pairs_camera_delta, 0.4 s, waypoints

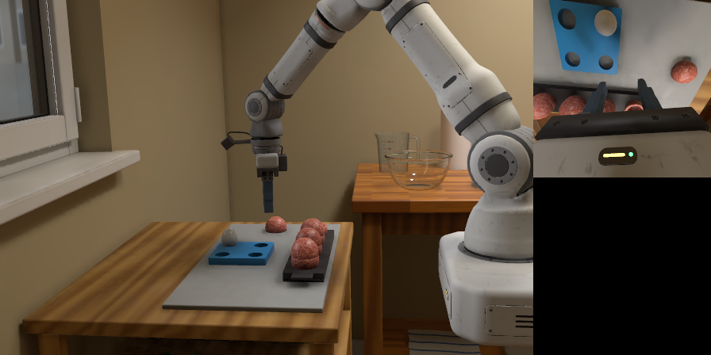R 4 61 1497, 4 98 18, -3 -18 98, 50. Base. Camera 440, -4 -98 -18

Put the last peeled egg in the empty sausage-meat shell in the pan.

position x=-90 y=+29 z=-18 rotation rx=+0.1 ry=+10.6 rz=+2.1 | base forward=+0 left=+0 turn_left=+0.0
